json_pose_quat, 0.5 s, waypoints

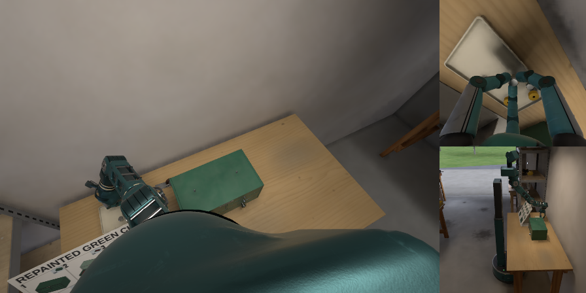R 507 221 38, 0 0 -100, 31 -95 0, 13, tips 0 -13 151, 13 7 152, -14 8 152. Base. Head -26 57. Camera 93 -29 876, 49 -23 -84, -43 -90 0
{"arm": {"position": [0.507, 0.221, 0.038], "rotation": [0.002, -0.988, -0.157, -0.002], "gripper": 0.013, "thumb": [0.000, -0.013, 0.151], "index": [0.013, 0.007, 0.152], "middle": [-0.014, 0.008, 0.152]}, "base": [0.000, 0.000, 0.000], "head": [-0.447, 1.001]}

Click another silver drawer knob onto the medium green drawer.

{"arm": {"position": [0.534, 0.102, 0.074], "rotation": [0.041, -0.980, -0.192, -0.032], "gripper": 0.021, "thumb": [0.000, 0.014, 0.134], "index": [-0.019, -0.012, 0.125], "middle": [0.018, -0.011, 0.125]}}
